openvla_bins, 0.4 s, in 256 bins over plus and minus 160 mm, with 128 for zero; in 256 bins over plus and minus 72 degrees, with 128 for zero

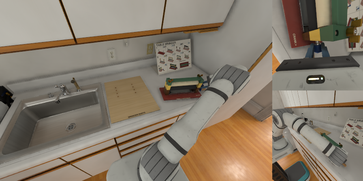R 531 -40 872, -35 17 92, -8 -99 14, 23. Base. Camera 650, 0 -72 -69

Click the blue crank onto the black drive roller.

126 128 128 128 128 128 97 128 128 128
